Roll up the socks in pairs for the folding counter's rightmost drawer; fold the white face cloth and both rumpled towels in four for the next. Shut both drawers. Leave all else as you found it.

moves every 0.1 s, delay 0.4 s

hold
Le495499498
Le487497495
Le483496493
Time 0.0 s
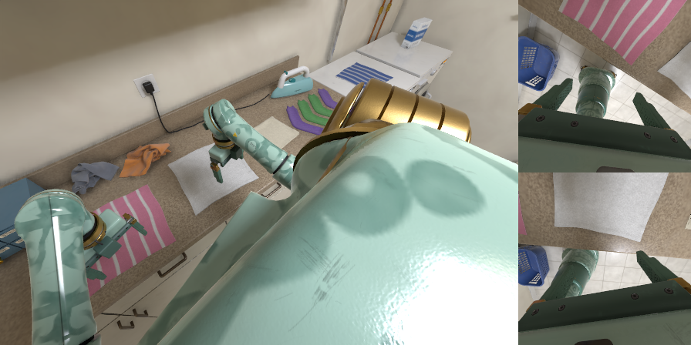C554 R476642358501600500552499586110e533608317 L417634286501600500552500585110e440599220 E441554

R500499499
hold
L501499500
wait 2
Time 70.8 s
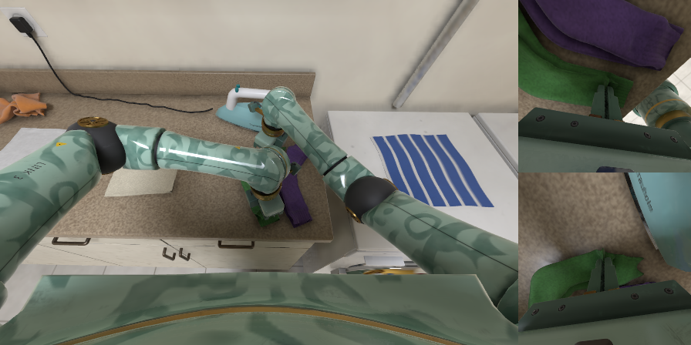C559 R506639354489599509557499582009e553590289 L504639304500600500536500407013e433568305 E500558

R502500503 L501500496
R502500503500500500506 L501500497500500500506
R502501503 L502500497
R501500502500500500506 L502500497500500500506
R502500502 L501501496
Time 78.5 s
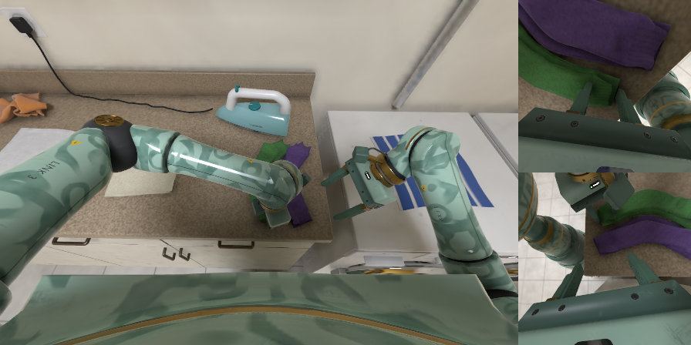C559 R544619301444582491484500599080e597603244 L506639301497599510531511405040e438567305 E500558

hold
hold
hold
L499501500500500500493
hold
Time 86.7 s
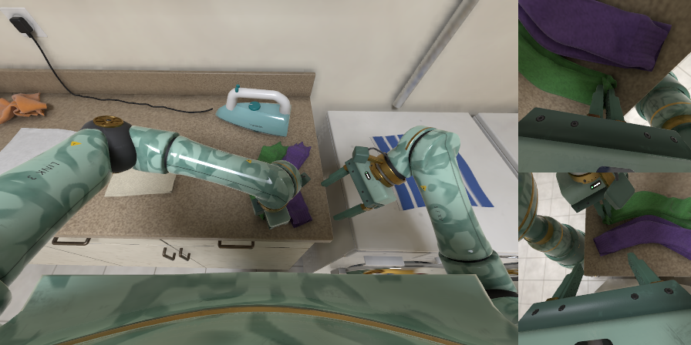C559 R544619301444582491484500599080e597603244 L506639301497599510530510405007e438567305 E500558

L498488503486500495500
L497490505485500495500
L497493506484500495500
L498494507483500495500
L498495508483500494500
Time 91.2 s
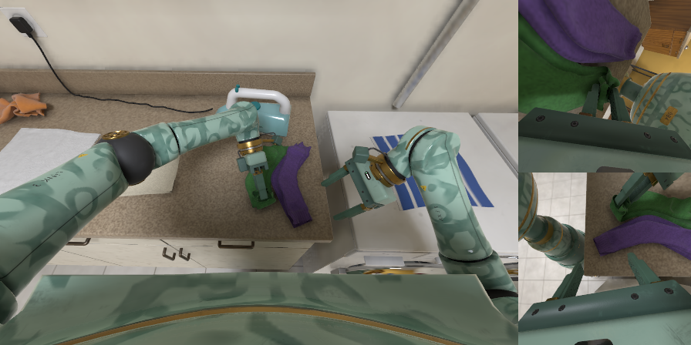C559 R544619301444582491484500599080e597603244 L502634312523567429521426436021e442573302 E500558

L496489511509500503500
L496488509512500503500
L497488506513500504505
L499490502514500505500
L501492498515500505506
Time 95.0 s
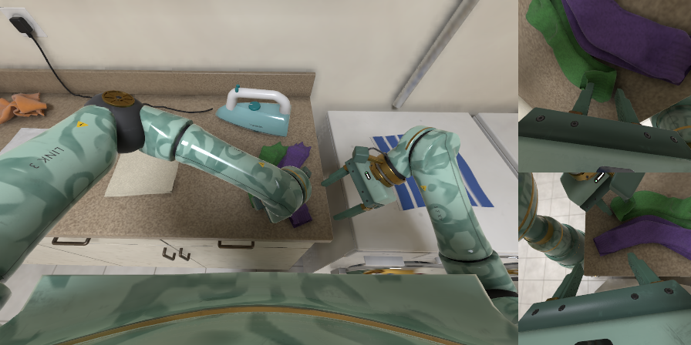C559 R544619301444582491484500599080e597603244 L503636310485593534538537415039e446559308 E500558

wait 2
L500501500501500500497
L500502500
L500502500501499499496
L500501501500499499492
L499501501500500500500
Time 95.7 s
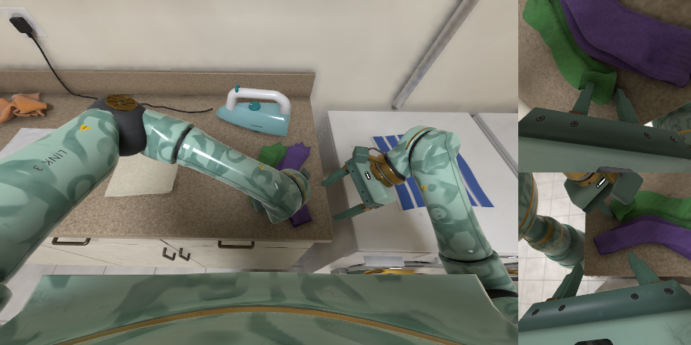C559 R544619301444582491484500599080e597603244 L503637310485593534538537415039e446559308 E500558

L499501501500500500495
L500500500500500500500
L500500500500500500496
L500500501
L499501501500500500496
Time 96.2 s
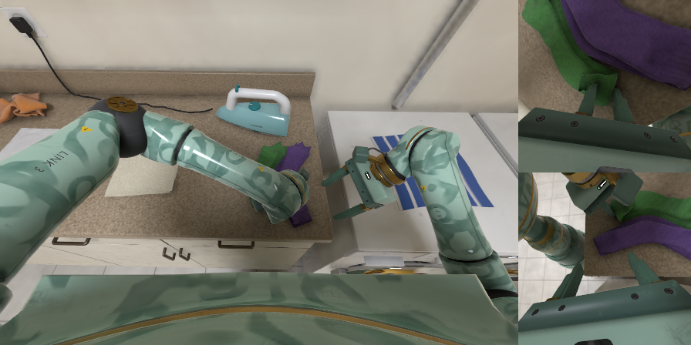C559 R544619301444582491484500599080e597603244 L503638310485593535538538416023e446560307 E500558

hold
L499501501500500500496
hold
hold
L500501500500500500496
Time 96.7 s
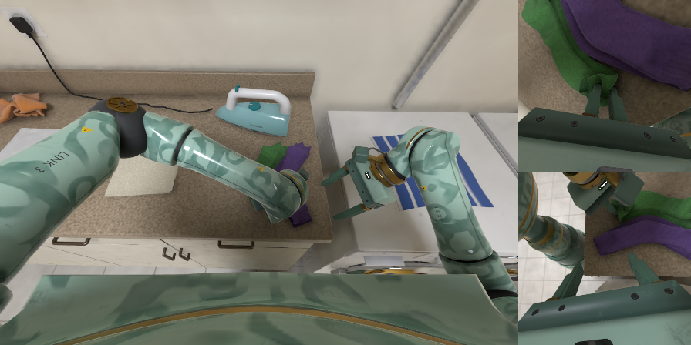C559 R544619301444582491484500599080e597603244 L503638311485593535538538416016e445560307 E500558

hold
hold
hold
hold
hold
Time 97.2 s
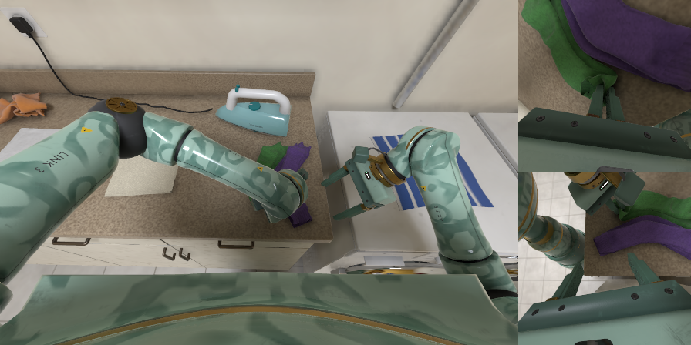C559 R544619301444582491484500599080e597603244 L503639311485593535538538416008e445560308 E500558

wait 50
L499499499498501499500
L498497497495502498500
L496495495492503497500
L494493493490503496500
L494491492488504495500
L494490491487504495500
L494490491487504495500
L494490492487505496500
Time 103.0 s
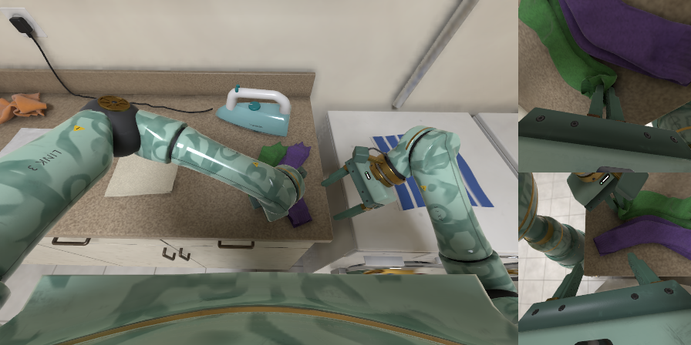C559 R544619301443582491484500599080e597603244 L501637309489595527537530412007e440559308 E500558

L494492495486505496500
L495494497486505496500
L495496500485505496500
L496498503485505496500
L497499506485505496500
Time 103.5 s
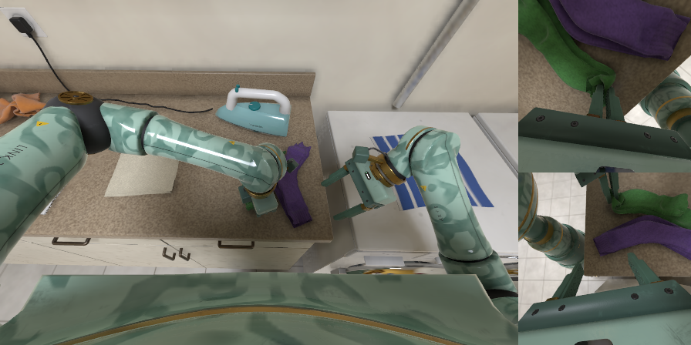C559 R544619301443582491484500599080e597603244 L498632305498600505531506405007e429558308 E500558

L497499507485505497500
L497499507485505497500
L497499506485505497500
L498500507485505497500
L498502507485505497500
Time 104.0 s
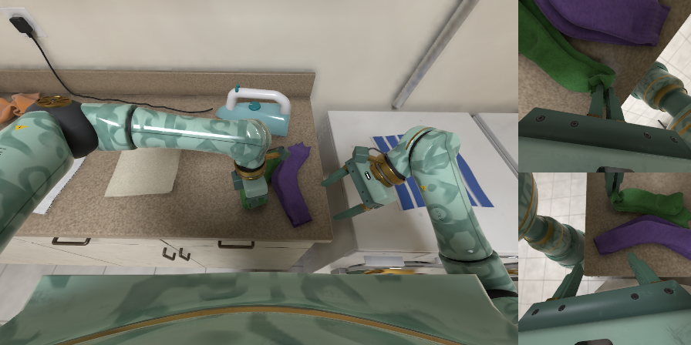C559 R544619301444582491484500599080e597603244 L496630307504598478522478405007e425560307 E500558

L498503507484505498500
L498504507485505498500
L499505507486505498500
L499506506486505499500
L500507506488505499500
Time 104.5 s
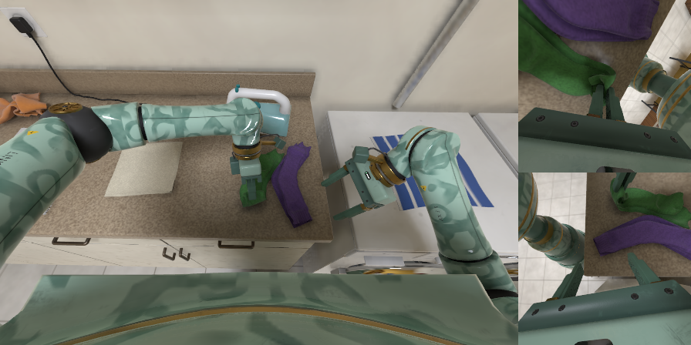C559 R544619301444582491484500599080e597603244 L495631311506587452511451413007e430563306 E500558

L500508505490504499500
L500507503493503500500
L499505501496502501500e522508493
L500503500498501500500
hold
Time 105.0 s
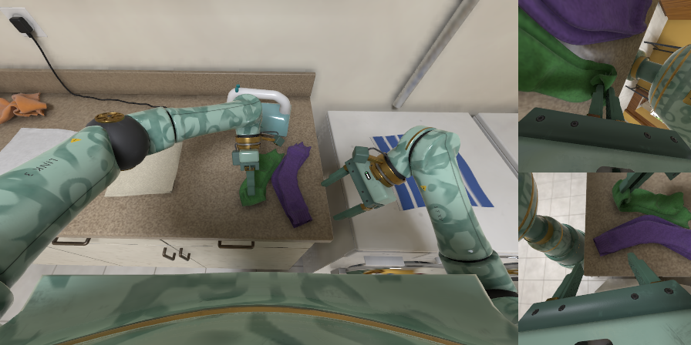C559 R544619301444582491484500599080e597603244 L495634314503572431502431428007e447567304 E500558

L499500500
hold
hold
L500500501
L500500502500499501497
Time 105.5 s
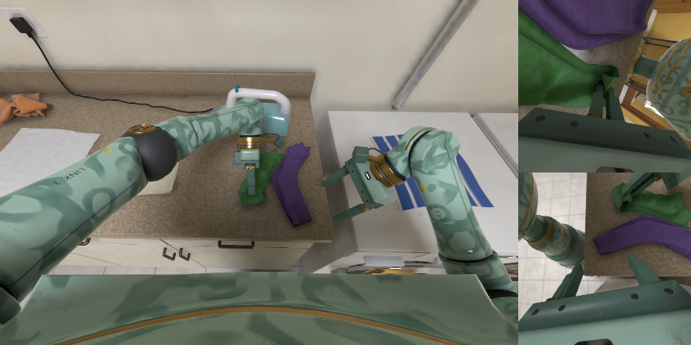C559 R544619301444582491484500599080e597603244 L495636315502568426500426432007e453570303 E500558

hold
L500499500501500501504e499503499
L500498500e496503499
L500498499500500500510
L500497498500500500500
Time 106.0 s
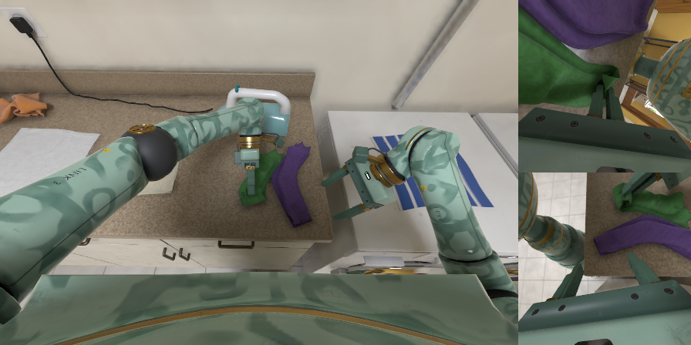C559 R544619301444582491484500599080e597603244 L494636315502568427502427432007e454570302 E500558

L500498498500500500503
L500498499
L500499499
L500499499
hold
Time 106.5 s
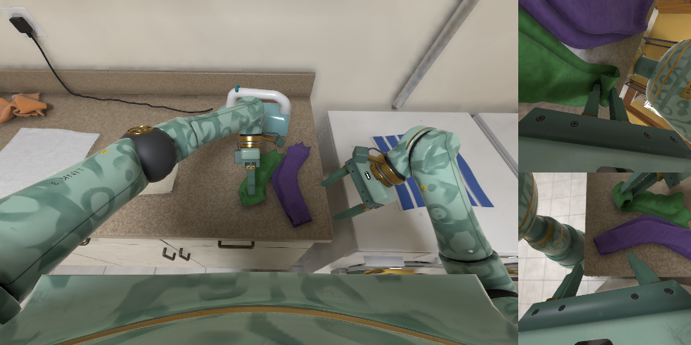C559 R544619301443582491484500599080e597603244 L495635315501568427502427432020e452570302 E500558

hold
L500498502502500500500
L500497505503500500500
L500494509505500500500
L499493511507500499500
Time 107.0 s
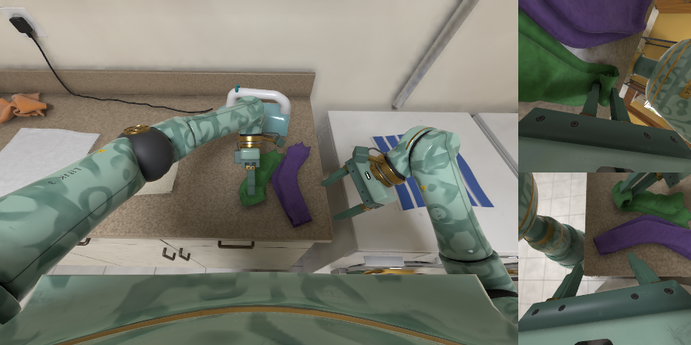C559 R544619301444582491484500599080e597603244 L495634315501568427502427432020e451570303 E500558

L499490511510500499500
L499488509511501500500
L499487507513501500500
L500487505514501500506
L500489501515501500500
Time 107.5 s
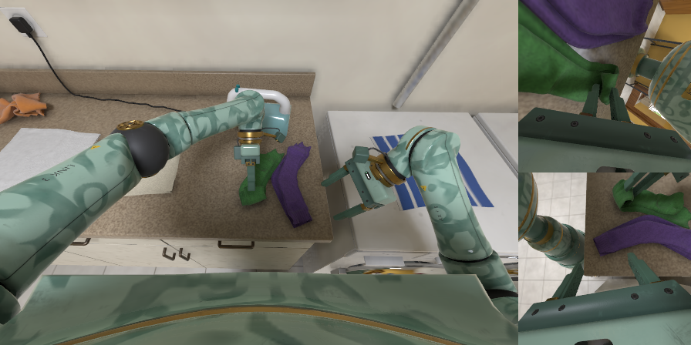C559 R544619301443582491484500599080e597603244 L494632319502574433501433426020e446568304 E500558

L500491498515502500511
L500492495515502500500
L500493493515502500507
L500495491516502500500
L500495491516502499507
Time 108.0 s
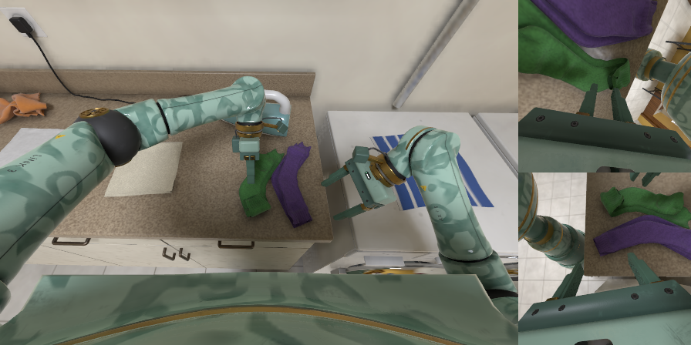C559 R544619301443582491484500599080e597603244 L494626321500589454500454411034e434563306 E500558

L500495492514503499500
L500495493513502500503
L500496494510501500500
L500496496507501500500
L500498498504501500500
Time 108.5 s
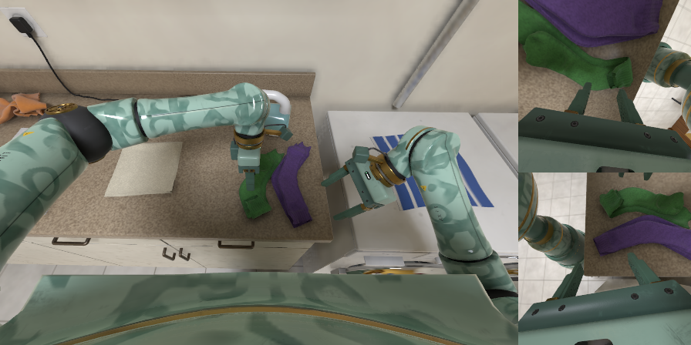C559 R544619301443582491484500599080e597603244 L494623318500598481496481402048e425562306 E500558

hold
hold
hold
hold
L501501497502498500500
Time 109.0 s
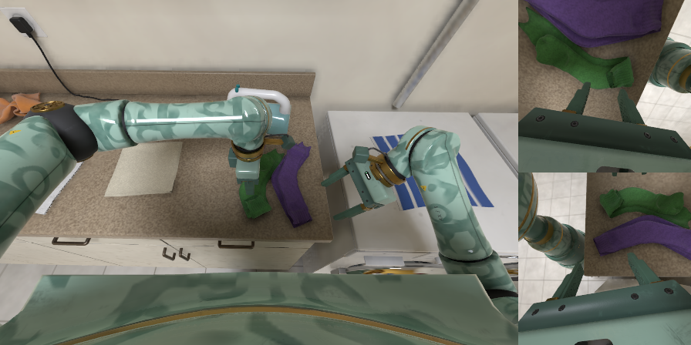C559 R544619301444582491484500599080e597603244 L495621316500600495494495400051e423561306 E500558

L502503495504495501497
L503505492506492501500
L504506490508490501496
L505507487510488502500
L506507486511487502497
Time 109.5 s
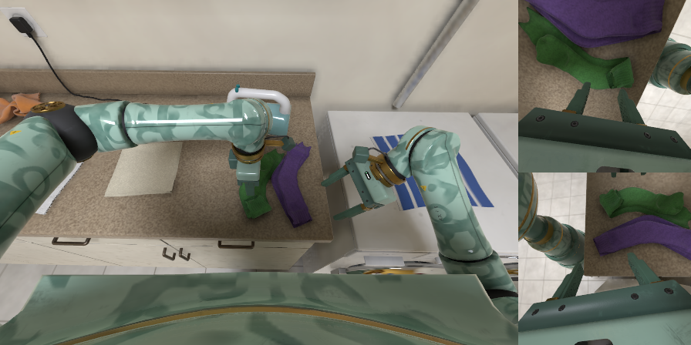C559 R544619301444582491484500599080e597603244 L495622315499600498497498400049e424561306 E500558

L506508486511487502500
L505508487511487502500
L504508487511487502500
L504508487510488502496
L504510489509489502500
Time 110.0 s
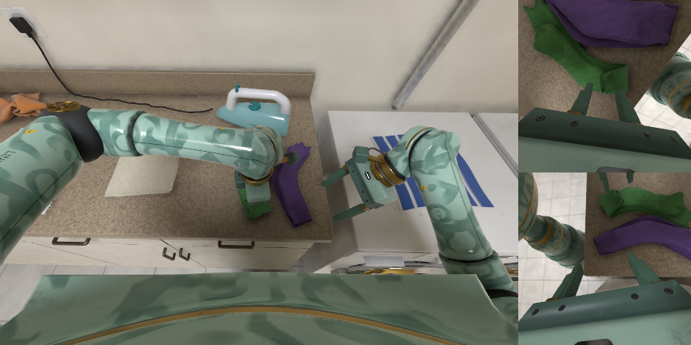C559 R544619301444582491484500599080e597603244 L497626308495599515518516403042e429562307 E500558

L503512492508491502500
L501514495506495501500
L500514498504498501500
L499512500502499501500
L499509501
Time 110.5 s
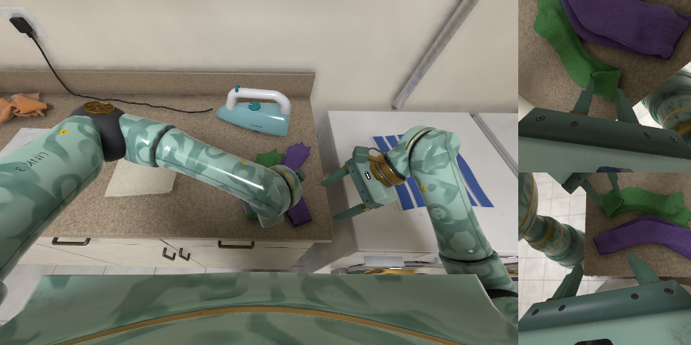C559 R544619301444582491484500599080e597603244 L499631303487594530536533413038e439563307 E500558

L500505500501500500500
hold
hold
hold
L499500500499500500497
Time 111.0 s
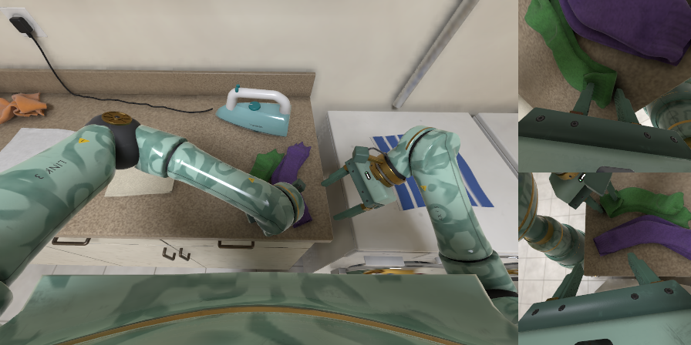C559 R544619301444582491484500599080e597603244 L499637303485593534538537415038e441566306 E500558

L499501500499500500493
L499502501
L500501501500500500493
L500501501
L500501501500500500497
hold
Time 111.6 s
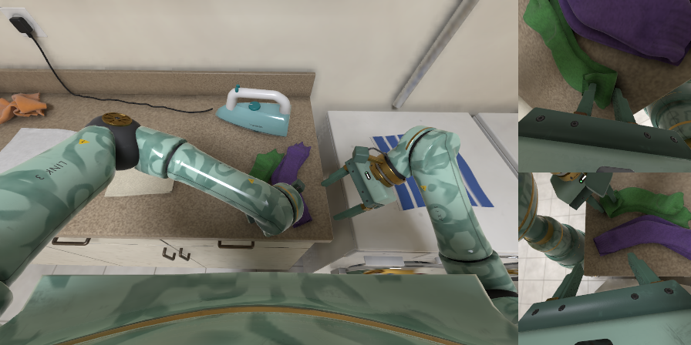C559 R544619301444582491484500599080e597603244 L499637303485593534538537415031e441566305 E500558

L499500500500500500494
L499500500
L499501501501500500497
hold
L499501501
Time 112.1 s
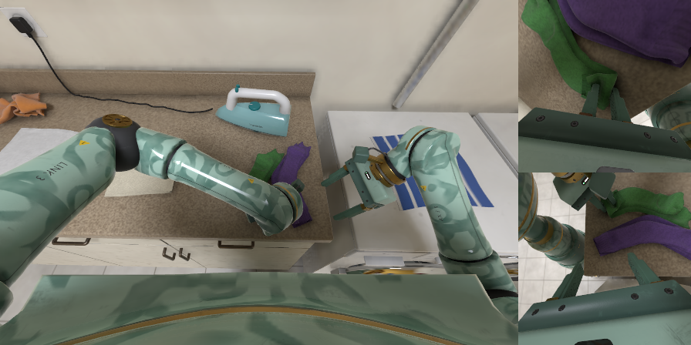C559 R544619301444582491484500599080e597603244 L499638303485593534538537415015e441567305 E500558

hold
L500500500500500500496
hold
hold
hold
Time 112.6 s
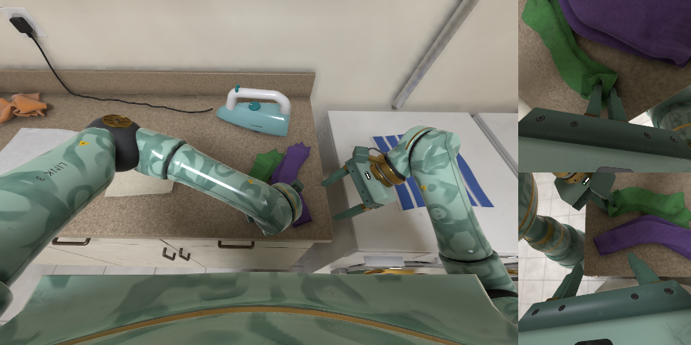C559 R544619301444582491484500599080e597603244 L499638304485593534538538415013e440567305 E500558

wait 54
L500498498497500499500
L499496496495501498500
L498493494493502497500e486501499
L498491492491502496500
L498489491488503495500
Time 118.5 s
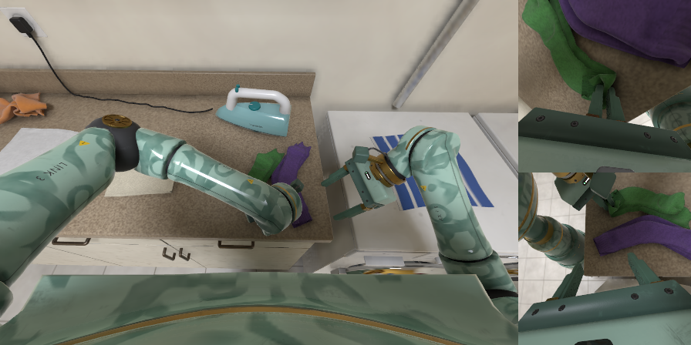C559 R544619301444582491484500599080e597603244 L499638303485593533538536415009e440567305 E500558

L499488490487503495500
L498488491487503495500
L498489492487503495500
L497491496487504495500
L497493500486505495500
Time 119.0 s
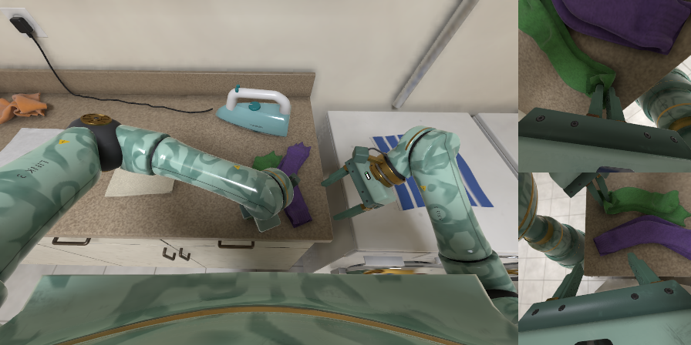C559 R544619301444582491484500599080e597603244 L498633299493598516536518408008e432566305 E500558

L497495505485505496500
L497497509485505496500
L497497510485505496500
L496497510485505496500
L497498510485505496500
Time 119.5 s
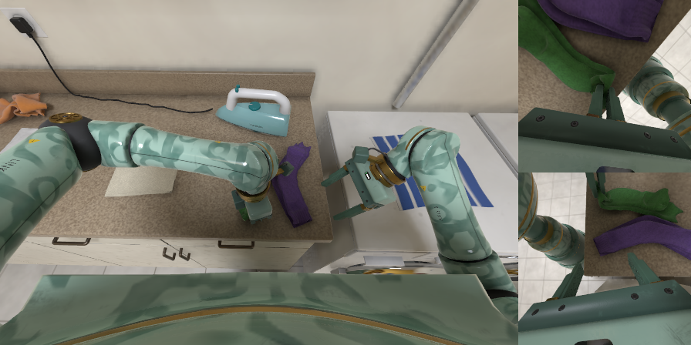C559 R544619301444582491484500599080e597603244 L497629298502600492529492405008e424565304 E500558

L497499511486505496500
L498501511486505497500
L498502510486505497500
L499503510487504498500
L499504510488504498500
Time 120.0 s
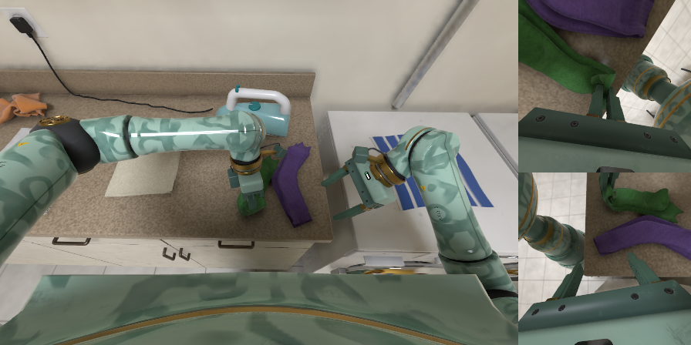C559 R544619301444582491484500599080e597603244 L495628304507593465519464409008e422566304 E500558

L499505510488505498500
L498506510488505499500
L499507509489504499500
L499508509490504499500
L499509508492503499500
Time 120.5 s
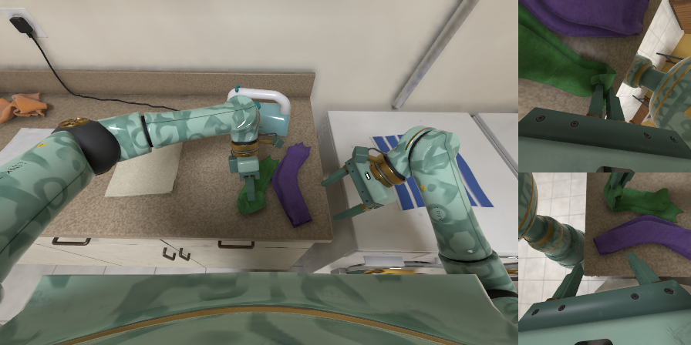C559 R544619301444582491484500599080e597603244 L494630310507582443510442419008e430568304 E500558

L500509506493502500500
L500507504495502500500
L500505502497501500500
hold
L500501500500501500500
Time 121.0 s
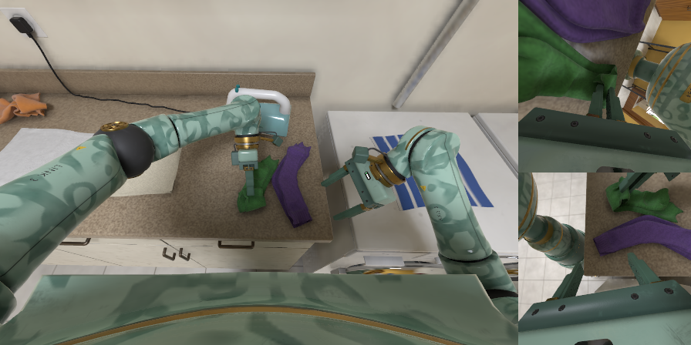C559 R544619301444582491484500599080e597603244 L494634314504570429504429430008e446570303 E500558

hold
hold
hold
L499500501
L499500501500500501497
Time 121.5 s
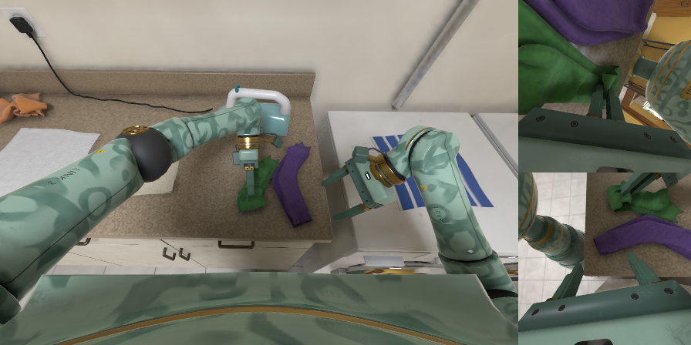C559 R544619301444582491484500599080e597603244 L494636315503568426502426432008e451570302 E500558

hold
L501499500501500500504
L500499499
L499499499500500500504
hold
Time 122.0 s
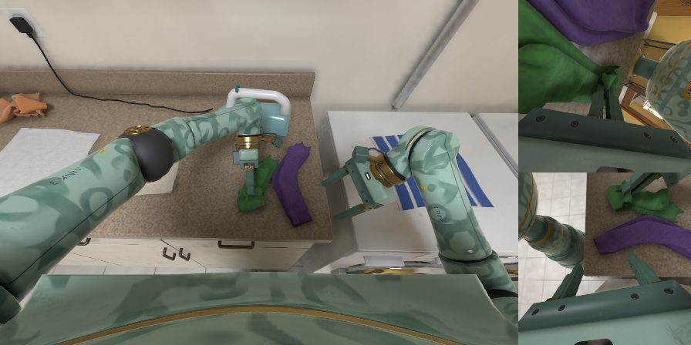C559 R544619301444582491484500599080e597603244 L494636315502568427503427432006e452570302 E500558

L500499499
hold
L500499499
hold
hold
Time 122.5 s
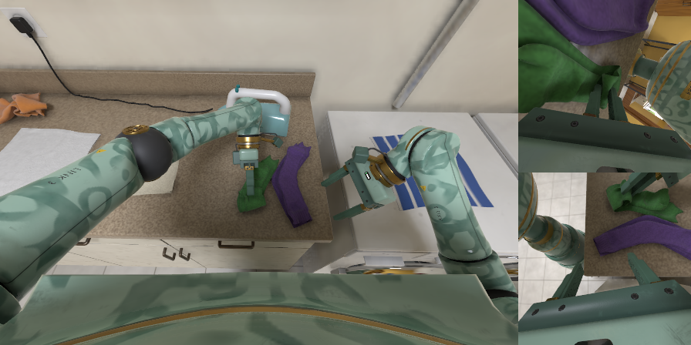C559 R544619301443582491484500599080e597603244 L494635315503568427503427432015e450570303 E500558

hold
L500500503502500500500
L500500506505500500500
L500499510508500500500
L500499513510500500500
L500498514511501500500
L500497514512501500500
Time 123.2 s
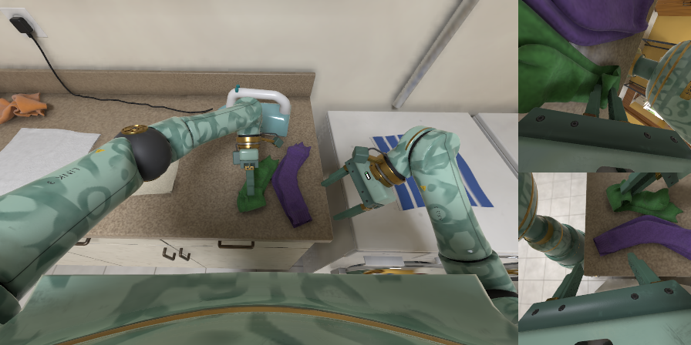C559 R544619301444582491484500599080e597603244 L494635316502570428503428430015e450570303 E500558

L500494513512501500500
L500491509511501500500
L500488506510501501500
L500487504509501501500
L500487502508501500500
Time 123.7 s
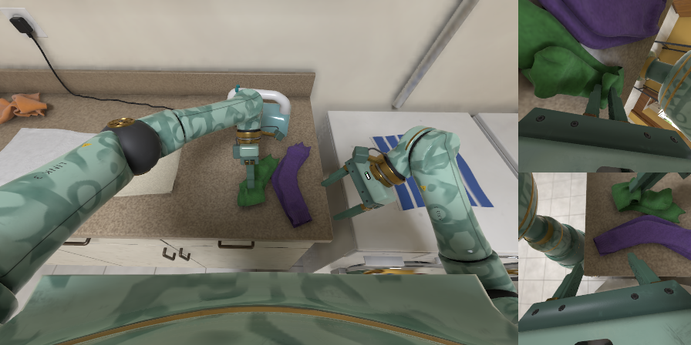C559 R544619301443582491484500599080e597603244 L494634322502582443502442418015e444567305 E500558

L500488500508501500508
L499490496509501500500
L500492492509501500506
L500493490510500500500
L500494489510500500507
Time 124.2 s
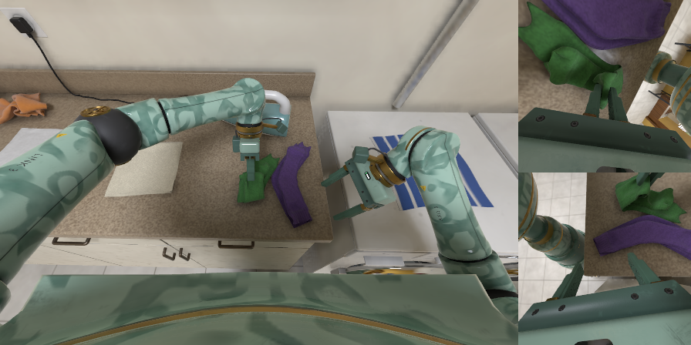C559 R544619301443582491484500599080e597603244 L494628325500590457501457410016e436563307 E500558

L499495488511500500500
L499496488511501500507
L499495488510501500500
L500495489510501500505
L500495490510500500500
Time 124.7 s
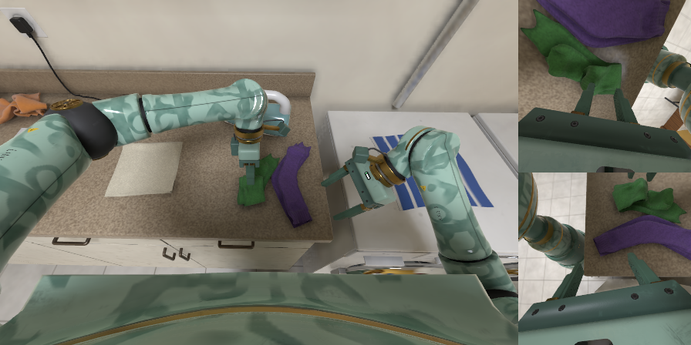C559 R544619301443582491484500599080e597603244 L494625321500597475500475403036e427560307 E500558

L500496490509500500503
L500496492507500500500
L500497494505500500500
hold
hold
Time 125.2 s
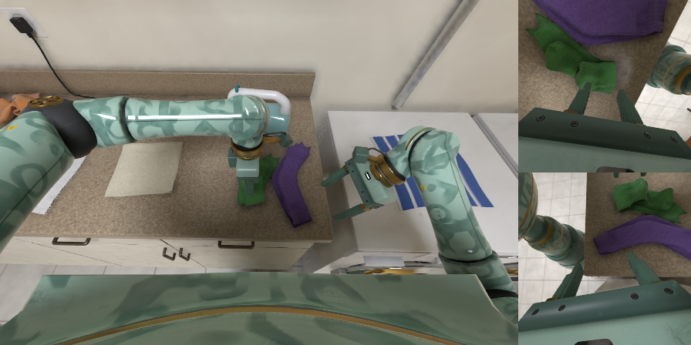C559 R544619301443582491484500599080e597603244 L494622315500600494499494400051e423559307 E500558

hold
R496500501500500498500 L495499499500501498503
R491499503501501496506 L490497499500501495508
R485499505501501493500 L482496500500500492500
R481499506501502490508 L477495500500500489506
